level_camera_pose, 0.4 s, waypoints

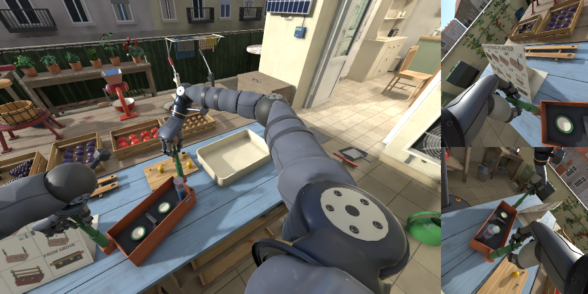R -175 439 486, -1 100 -1, -60 -1 -80, 15, tips 15 32 124, 24 64 126, 6 60 126, -10 40 66, -22 39 60. L -365 437 207, 0 100 0, 100 0 -7, 14, tips 15 -31 124, 24 -60 126, 6 -62 126, -10 -41 66, -22 -39 60. Base. Head -46 40. Camera 681, 0 65 76, 100 0 0
R456610371499600499440499420015t500500500i500500500m500500500r500500500l500500500 L409609302500600500600500493014t500500500i500500500m500500500r500500500l500500500 B500500500 E500500

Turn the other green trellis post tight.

R457610371500600500444500417009t500503500m500496500r500500499 L409609302500600500600500499000t500494498i499505499m500504498r500500499l501500499
